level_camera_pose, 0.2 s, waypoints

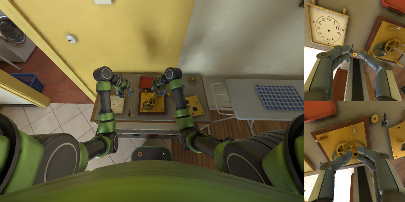R 49 720 428, 0 100 0, 98 0 -17, 7, tips 0 -12 145, 12 12 146, -12 11 146. L -176 683 393, 0 100 0, 99 0 16, 21, tips 0 20 145, 12 -18 147, -12 -18 147. Base. Head 0 63. Camera 863, 0 89 45, 100 0 0
R512680357500600500598500483007t500500500i500500500m500500500 L456671348500600500599500516021t500500500i500500500m500500500 B500500500 E500500

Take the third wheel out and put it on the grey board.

R525684356501600500598499483000t500506497i500495498m500494497 L472670349500600500600500510021i500499499
